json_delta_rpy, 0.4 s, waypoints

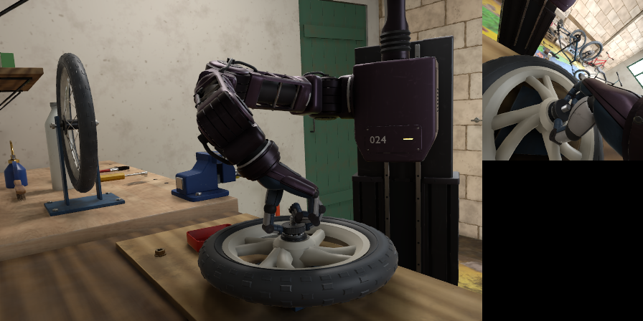R 502 -91 90, 0 0 -100, -66 76 0, 21, tips 13 15 91, 14 61 91, 5 37 62, -8 34 55, -18 33 50. Base. Camera 1036 119 278, -87 -48 -12, -48 88 -6

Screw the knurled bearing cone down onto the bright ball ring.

{"arm": {"position": {"x": 0.3, "y": -1.0, "z": -0.6}, "rotation": {"roll": 0.1, "pitch": -0.3, "yaw": -23.8}, "grip": 0.05, "thumb": {"thumb_x": 1.3, "thumb_y": 9.1, "thumb_z": -2.4}, "index": {"index_x": 1.1, "index_y": -8.8, "index_z": -2.4}, "middle": {"middle_x": 0.0, "middle_y": 0.2, "middle_z": -4.0}, "ring": {"ring_x": 0.0, "ring_y": 0.0, "ring_z": -3.0}, "little": {"little_x": 1.1, "little_y": 0.3, "little_z": -2.7}}, "base": {"forward": 0.1, "left": -0.1, "turn_left": 0.0}}
